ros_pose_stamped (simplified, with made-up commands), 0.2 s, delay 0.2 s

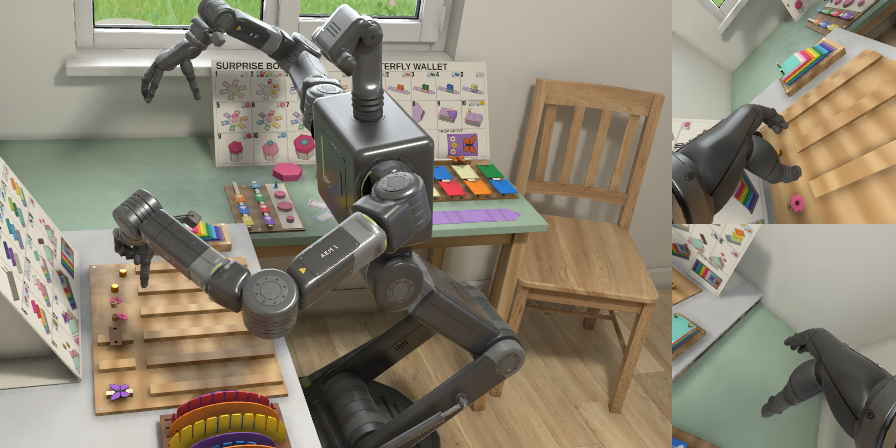R 368 -429 255, 0 0 -100, 100 0 0, 96, tips 15 -12 123, 21 106 124, 4 106 125, -13 107 122, -28 104 102. L 506 15 67, 1 -2 -100, 8 100 -2, 63, tips 15 -7 125, 24 -86 126, 6 -86 125, -10 -40 66, -22 -39 60. Base. Camera 711 1493 1060, -33 -80 -50, -94 33 10
right_pose: {position: {x: 0.3682, y: -0.4291, z: 0.2550}, orientation: {x: -0.707, y: -0.707, z: 0.000, w: 0.002}}
right_gripper: {position: 0.0960}
right_thumb: {thumb_x: 0.0150, thumb_y: -0.0120, thumb_z: 0.1231}
right_index: {index_x: 0.0211, index_y: 0.1056, index_z: 0.1242}
right_middle: {middle_x: 0.0040, middle_y: 0.1063, middle_z: 0.1253}
right_ring: {ring_x: -0.0125, ring_y: 0.1067, ring_z: 0.1216}
right_little: {little_x: -0.0281, little_y: 0.1044, little_z: 0.1022}
left_pose: {position: {x: 0.5058, y: 0.0152, z: 0.0670}, orientation: {x: 0.038, y: 0.999, z: -0.009, w: 0.005}}
left_gripper: {position: 0.0634}
left_thumb: {thumb_x: 0.0152, thumb_y: -0.0074, thumb_z: 0.1247}
left_index: {index_x: 0.0237, index_y: -0.0859, index_z: 0.1255}
left_middle: {middle_x: 0.0063, middle_y: -0.0857, middle_z: 0.1253}
left_ring: {ring_x: -0.0100, ring_y: -0.0398, ring_z: 0.0663}
left_little: {little_x: -0.0216, little_y: -0.0393, little_z: 0.0599}
base: {forward: 0.0000, left: 0.0000, turn_left: 0.000}

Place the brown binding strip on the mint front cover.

right_pose: {position: {x: 0.3681, y: -0.4291, z: 0.2549}, orientation: {x: -0.707, y: -0.707, z: 0.000, w: 0.001}}
left_pose: {position: {x: 0.5539, y: 0.1055, z: 0.0545}, orientation: {x: 0.033, y: 0.999, z: -0.008, w: 0.000}}
left_gripper: {position: 0.0636}
left_thumb: {thumb_x: 0.0154, thumb_y: -0.0071, thumb_z: 0.1248}
left_index: {index_x: 0.0237, index_y: -0.0861, index_z: 0.1255}
left_middle: {middle_x: 0.0062, middle_y: -0.0857, middle_z: 0.1260}
left_ring: {ring_x: -0.0095, ring_y: -0.0400, ring_z: 0.0663}
left_little: {little_x: -0.0214, little_y: -0.0393, little_z: 0.0599}
base: {forward: -0.0001, left: 0.0001, turn_left: 0.000}
